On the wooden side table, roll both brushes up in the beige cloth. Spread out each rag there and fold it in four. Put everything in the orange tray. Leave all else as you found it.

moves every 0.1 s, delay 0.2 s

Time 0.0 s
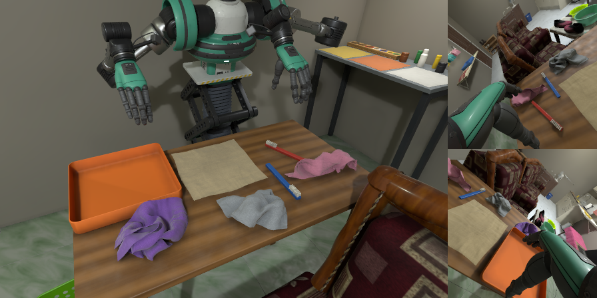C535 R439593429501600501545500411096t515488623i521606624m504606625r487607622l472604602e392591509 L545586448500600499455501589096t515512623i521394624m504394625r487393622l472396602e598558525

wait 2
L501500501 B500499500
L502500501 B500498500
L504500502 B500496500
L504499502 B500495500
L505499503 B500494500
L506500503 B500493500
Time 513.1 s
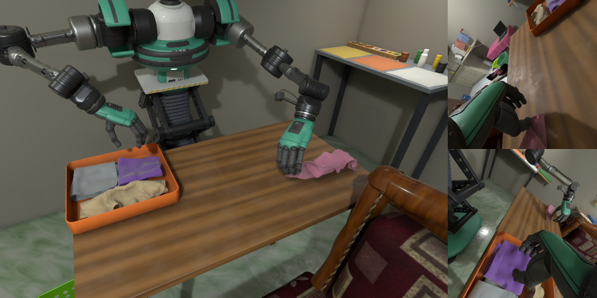C535 R428612418500600500596500530040t515519624i521574625m504574625r487575622l473577610e342555459 L546625406515598491568496573029t515475624i521431625m504431625r487431622l472429609e548581509

L502516500
L502514500
L502512500
L501509501
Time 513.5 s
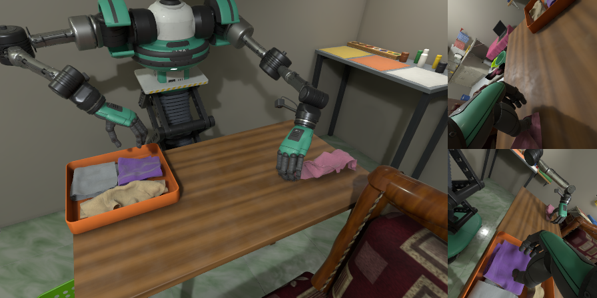C535 R428612418500600500596500530040t515519624i521574625m504574625r487575622l473577610e342555459 L546632406514599491568497573029t515475624i521431625m504431625r487431622l472429609e546583509

L501507500
hold
hold
hold
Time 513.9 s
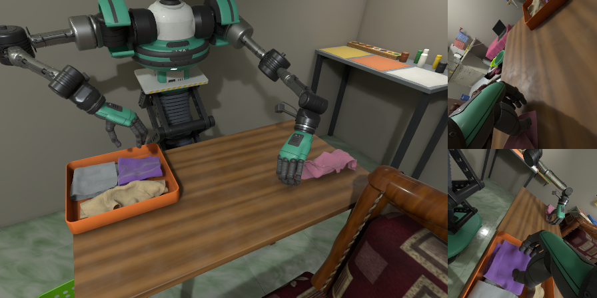C535 R428612418500600500596500530040t515519624i521574625m504574625r487575622l473577610e342555459 L547635406514599491568497573029t515475624i521431625m504431625r487431622l472429609e545584508

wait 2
L500500501
hold
L500501500
L500501500r500501500l500501500
Lt501496500i500502500m500501500
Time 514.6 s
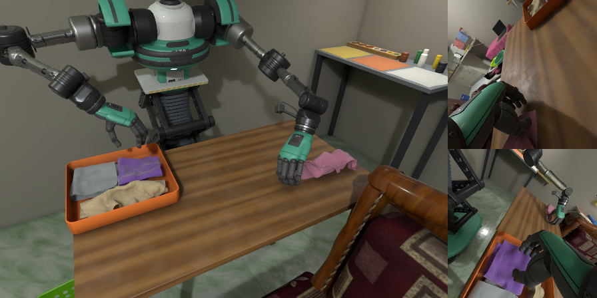C535 R428612418500600500596500530040t515519624i521574625m504574625r487575622l473577610e342555459 L547635407514599491568497573029t515475624i521431625m504431625r487431622l472429609e545584509

L501501501t500498500m500502500r500502500l500502500
L502501502t500498500m500501500r500502500
Lt500494499i500504500m500502500r500503500l501503500
L502500502t501490498i500506499m500503500
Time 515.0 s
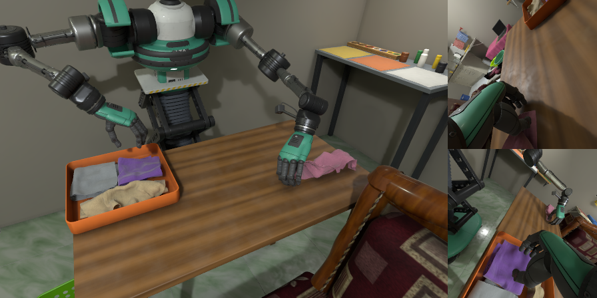C535 R428612418500600500596500530040t515519624i521574625m504574625r487575622l473577610e342555459 L547636407514599491568497573025t515473624i521432625m504432625r487432622l472430609e545585509

Lt501493499i500504499r500503500l500503500
L501500502t501493498i500504499m500503499
L501500502t500498500r500503500l500503500
L502500502t499505502i500499501m500502500
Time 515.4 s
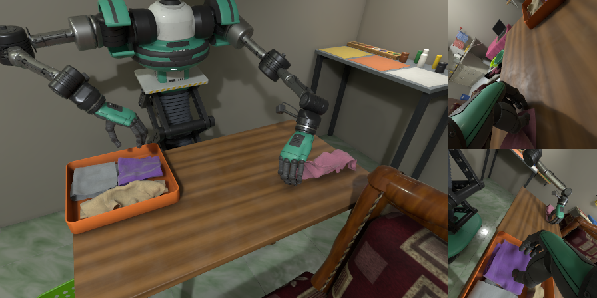C535 R428613418500600500596500530040t515519624i521574625m504574625r487575622l473577610e342555459 L548636407514599491568497573013t516465623i521438624m504435625r487435622l472434609e546585509

Lt499506502i500497501m500499501
L501500501t500499500i500501500m500501500
Lt501491497i500504499m500502499
Lt501490497i500505499m500503499
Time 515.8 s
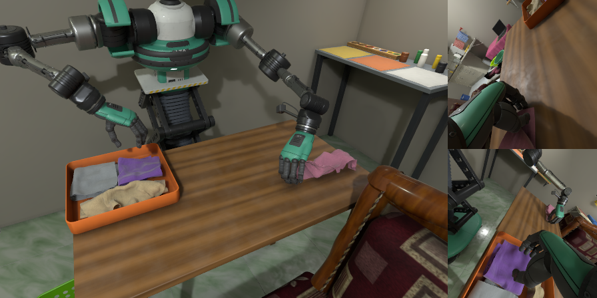C535 R428612418500600500596500530040t515519624i521574625m504574625r487575622l473577610e342555459 L548636408514599491568497573016t515468624i521438625m504436625r487438622l473436609e546585510

hold
Lr500503500l500502500
Lt499509503i500497501m500500501r500501500l500501500
Lt499508503i500497501m500498501r500505500l500504500
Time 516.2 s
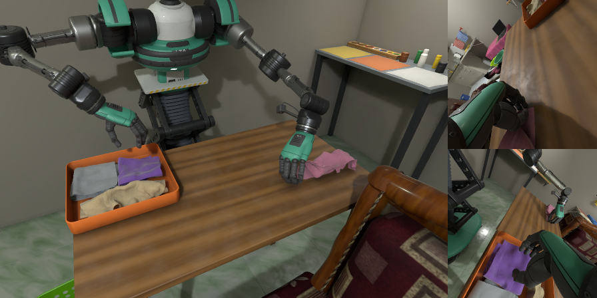C535 R428612418500600500596500530040t515519624i521574625m504574625r487575622l473577610e342555459 L548636408514599491568497573002t516458621i521442624m504439624r487438622l473436609e546585510

Lt499502501i499500500m500500501l500504500
Lt500492497i500504499m500502499
Lt501491497r500502500
Lt501496499l500501500
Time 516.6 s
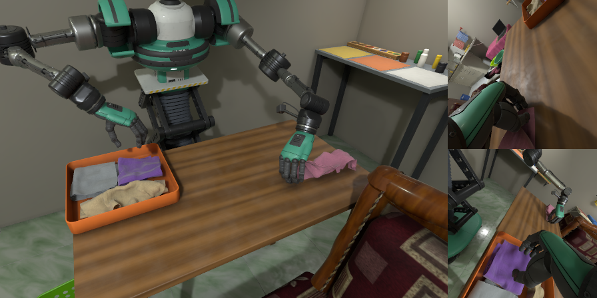C535 R428612418500600500596500530040t515519624i521574625m504574625r487575622l473577610e342555459 L548636408514599491568497573009t515463623i521441624m504438625r487443622l472440609e546585510

L500499500t499506503i500498501m500501501r500499500l500499500
L500498500t499505503i500500501m500502501r500499500l500500499
Lt499503502i500501501m500503501r500501500
Lt500497501i500503501m500504501r500505500l500505500
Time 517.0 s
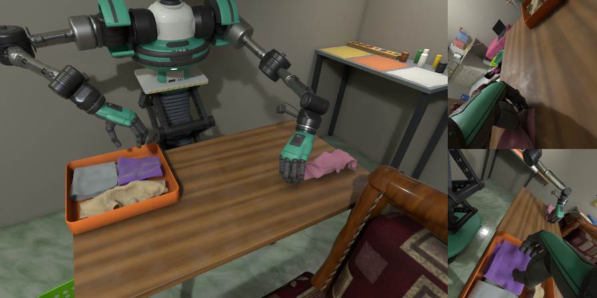C535 R428612418500600500596500530040t515519624i521574625m504574625r487575622l473577610e342555459 L549636408514599491568497573004t515461623i521443624m504441625r487443622l472441609e546585510

Lt500495500i500504500m500505500l500504501
Lt500495500i500505500m500505500r500505500l500504500
Lt500494500i500505500m500506500r500505500l500505500
Li500506500m500505500r500505500l500505500
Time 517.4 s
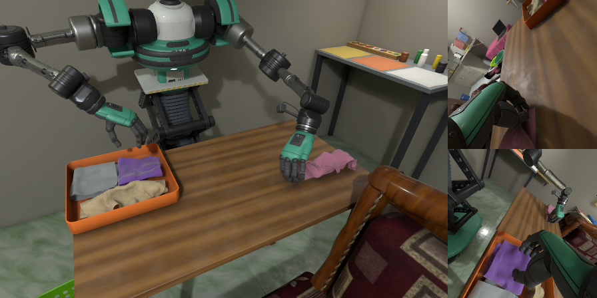C535 R428612418500600500596500530040t515519624i521574625m504574625r487575622l473577610e342555459 L548636408514599491568497573000t515460625i521446625m504446626r487447622l472445609e546585510

Lt500494499i500506498m500506499l500505500
Lt501494498m500503499
Lt501487496i499508498m501505498
Lt502483495i498509497m501506497
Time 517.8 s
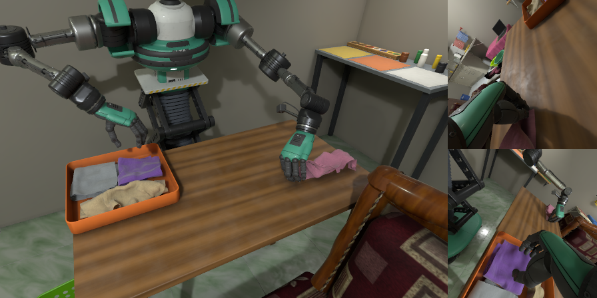C535 R428612418500600500596500530040t515519624i521574625m504574625r487575622l473577610e342555459 L549636408514599491568497573000t515459626i522449626m504449627r487453622l472451609e546585510

hold
hold
L500499500i499510496
L500496501
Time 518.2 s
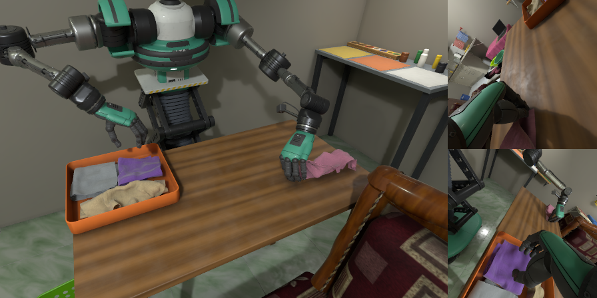C535 R428612418500600500596500530040t515519624i521574625m504574625r487575622l473577610e342555459 L549636408514599491568497573000t514457626i521449626m504449627r487453622l472452609e546585510

L499493501
L500491501501500501500
L499490501
L499489501
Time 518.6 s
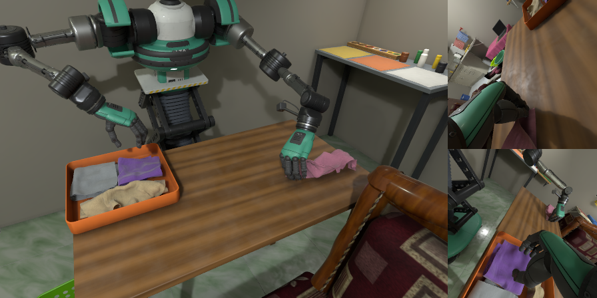C535 R428612418500600500596500530040t515519624i521574625m504574625r487575622l473577610e342555459 L548634408514599491568497573000t514457626i521450626m504449627r487453622l472452609e547584510

L499489501
L500490500
L500493500
L500496500
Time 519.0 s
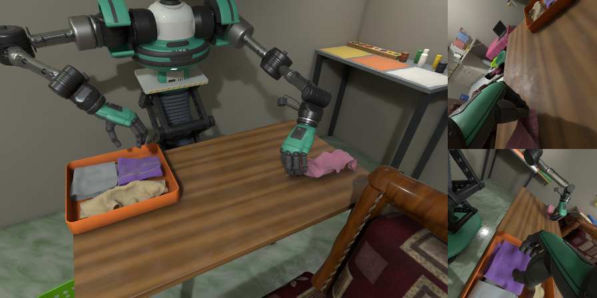C535 R428612418500600500596500530040t515519624i521574625m504574625r487575622l473577610e342555459 L548630408513599492568497573000t514457626i521450626m504449627r487453622l472452609e548583510

hold
hold
hold
R502497500502504501500t500503500i500499500 L499493502500499500500
R504494500505508501500t501507499i500496500m500499500r500499500l500499500 L499486504500498501500
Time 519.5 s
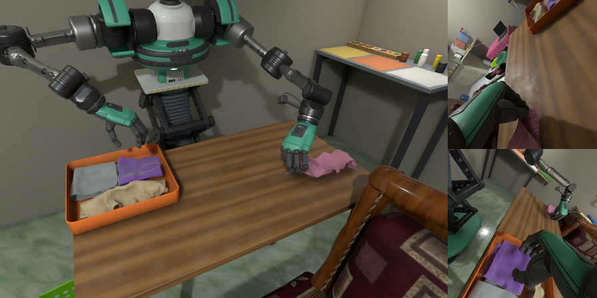C535 R428612418500600500596500530040t515519624i521574625m504574625r487575622l473577610e342555459 L548629408513599492568497573000t514457626i521450626m504449627r487453622l472452609e548583510

R506491500507511502500t500502500i500499500m500500501 L500480505500498502500
R507490500508512502500t500505500i500497500m500498500r500498500 L500479506500497502500
R508490500509513501500t500497501i500501500r500499500 L499476506500496502500
R508490500510514500500t500498501i500500501m500499500r500499500l500499500 L498474508501496502500
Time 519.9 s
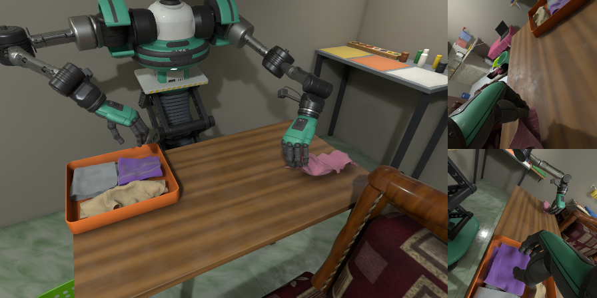C535 R430610418498600509599501517035t515523624i521572625m504574626r487574622l473576610e343555458 L548622410512599492566498575000t514457626i521450626m504449627r487453622l472452609e550582512

R508490500511514500500i500501500m500499500 L498472508501495502500
R508490500512514500500t500501500i500499500m500501500r500499500 L497472508500495502500
R508491500512514500500t500501500m500499500l500499500 L497473507500495502500
R508492500511513499500i500499500m500499500r500499500 L496474508501495502500
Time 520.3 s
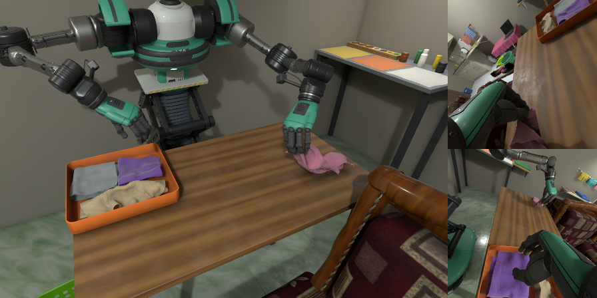C535 R434606419501597524600500497036t515522625i521572626m504573625r487573622l473575610e344556457 L547611413510599493561499579000t514457626i521449626m504449627r487453622l472452609e553580515

R508493500510512498500m500498500l500499500 L496475508501495501500
R507494500510511498500r500499500 L495476508501495501500
R507495500510511498500 L495477508502494502500e507491505
R507496501510511497500t500501500i500499500l500499500 L495478509502493503500
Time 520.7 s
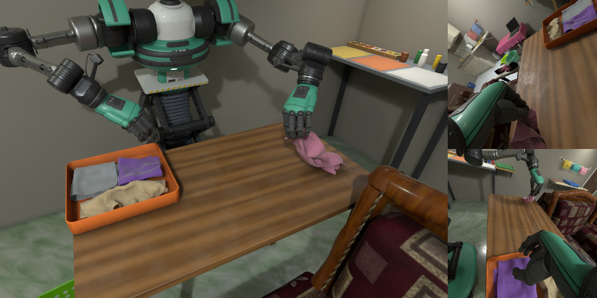C535 R437603419507593537598500482034t515522625i521571626m504571625r487572622l472574610e344556456 L546602416508599494556500583000t514457626i521449626m504449627r487453622l472452609e555578517

R507496501510511497500 L494478509502493503500
R507496501511511496500m500499500 L493477510501493502500
R507496501511511496500 L492477510501493502500
R507497501510510495500r500499500l500499500 L492477510501492502500
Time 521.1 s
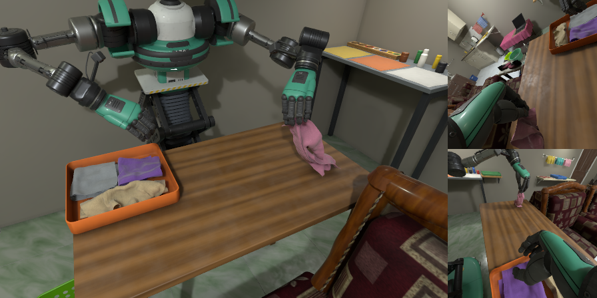C535 R441600420518585549594500465032t515523625i521570625m504571625r487571622l472573610e344556456 L543592420505600497547500588000t514457626i521449626m504449627r487453622l472452609e558575519

R507497501510510495500 L492477510502492503500
R507497501510510495500t500501500i500499500 L491477510502492503500
R507497501510511494500 L491477510501492502500
R508497502510510494500m500499500 L490476510500491501500
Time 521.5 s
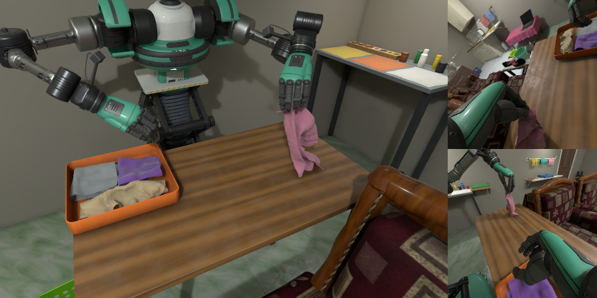C535 R444599420531576557588500452032t515523625i521570625m504570625r487570622l472572610e343557457 L539583424502600500537500593000t514457626i521449626m504449627r487453622l472452609e560573520

R508498502510510493500 L490476511501491501500
R509498502510510493500 L490475511501491501500
R510498502510511492500 L490473510501490500500
R511498503510511491500 L488471510500489500500
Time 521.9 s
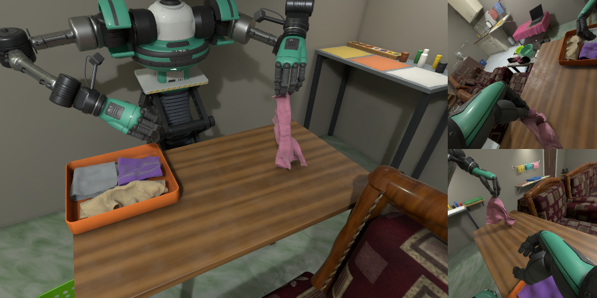C535 R448598421547563562580500440030t515524625i521569625m504569625r487570622l472572610e342557459 L535573428500600500525500597000t515457626i521449626m504449627r487453622l472452609e561569520

R512498504510512490500 L485469510500488500500
R513498504510512490500 L484469510500487500500
R511498503508510491500 L487474508500489500500
R508498502506507493500 L490482505500492500500
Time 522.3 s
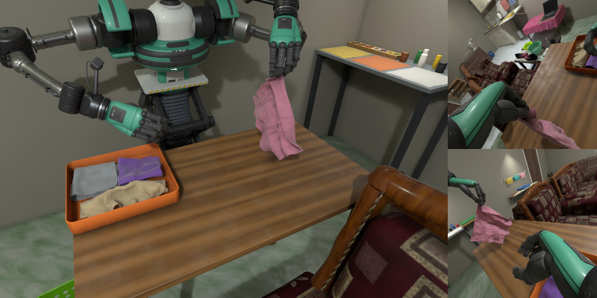C535 R454596422564547561569500428030t515524625i521569625m504569625r487570622l472572610e341557461 L530561432500600500508500600000t515457626i521449626m504449627r487453622l472452609e560564518

R507499502505505494500 L492486504501494500500
R507499502504504495500 L493487504501495500500
R507500503504504495500 L493486504500495500500
R507499503503504495500e500509502 L493487503500495500500
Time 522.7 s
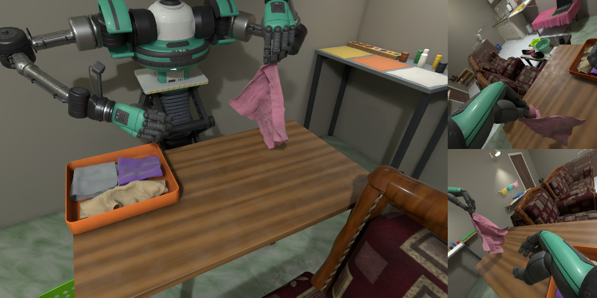C535 R457595423573537558563500422030t515524625i521569625m504569625r487570622l472572610e340558461 L526555434500600500498500600000t515457626i521449626m504449627r487453622l472452609e559560515

R507499503503504496500e499515504 L493487503500494499500
R505500502503504496500e498518506 L493488503500494499500e499487497
R505500502504505495500e499517506 L493489503500495500500e500485499
R505499501504505495500e499514505 L493488503500495500500e500484500
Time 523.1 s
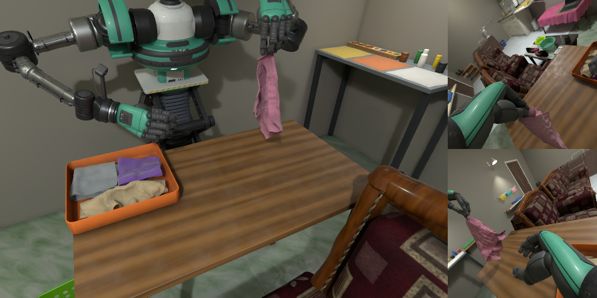C535 R460595424577530556558500419030t515524625i521569625m504569625r487570622l472572610e340563462 L523550436500600500490500599000t515457626i521449626m504449627r487453622l472452609e558556513

R507499502504505494500e501517505 L492486504500494500500e500481500
R510500503505506492500e502525507 L488480505500492500500e499472500
R512499504505508490500e502530510 L487476506500490500500e496466501
R511499504505508491500e503531512 L487477506500490500500e495468500
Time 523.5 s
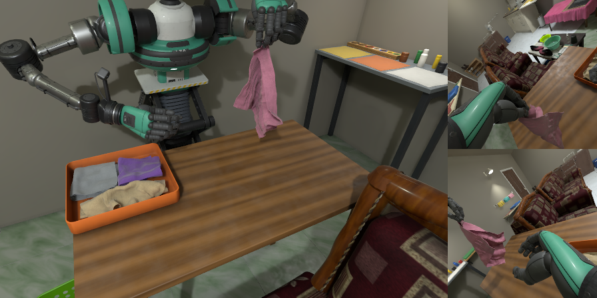C535 R462595424583522552553500415030t515524625i521569625m504569625r487570622l472572610e340567464 L521545437500600500483500599000t515457626i521449626m504449627r487453622l472452609e558551513

R507499502504506493500e503525510 L490484504500493500500e495476501
R504500501e502514506 L495492502500496500500
Re501505502
L500499500
